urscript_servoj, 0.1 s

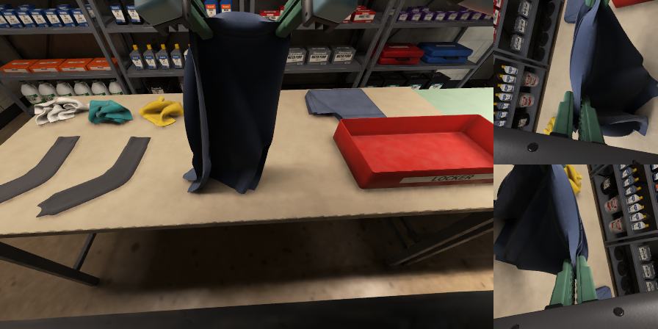R joints 136 36 -79 100 -96 74 -30, 575 -89 1247, 62 36 -70, 74 1 67, 5. L joints 142 30 -87 98 -94 69 -23, 572 47 1248, 63 -35 -70, -74 -1 -67, 8. Torso joints 432. Base. Head -3 49. Camera 179 -4 1339, 66 -3 -75, -5 -100 0
servoj([2.3675, 0.6211, -1.3739, 1.7405, -1.6767, 1.2846, -0.5178]) # right
rq_move(244) # right
servoj([2.4847, 0.5225, -1.5218, 1.7073, -1.6443, 1.2044, -0.4091]) # left
rq_move(237) # left
set_torso([0.432])
set_base([0.000, 0.000, 0.0000])
set_head([-0.0519, 0.8514])

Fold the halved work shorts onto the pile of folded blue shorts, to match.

servoj([2.3462, 0.6685, -1.3708, 1.7536, -1.6776, 1.2732, -0.5544]) # right
rq_move(255) # right
servoj([2.4707, 0.4733, -1.5297, 1.6810, -1.6720, 1.1920, -0.3834]) # left
rq_move(244) # left
